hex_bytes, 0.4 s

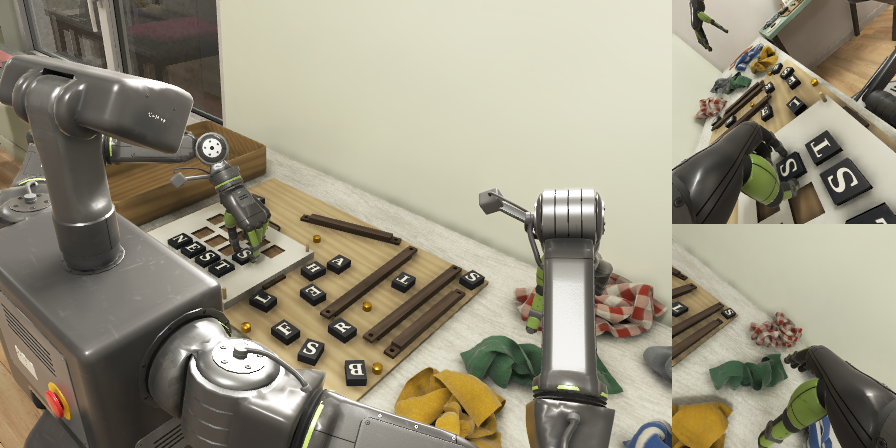R 332 505 628, 0 100 0, 66 0 75, 96, tips 15 -12 123, 21 106 124, 4 106 125, -13 107 122, -28 104 102. L -156 682 985, 1 100 0, -75 1 66, 22, tips 15 -21 124, 16 -72 125, 7 -44 64, -10 -42 57, -22 -42 51. Base. Camera 724, 3 52 85, 100 -5 0

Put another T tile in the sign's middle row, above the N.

8008048028008008000008008008008008008008008008008008008008008008007B67956CE800800800C067FE81E8007F97DD80080080185080E81D83980680382F800800800
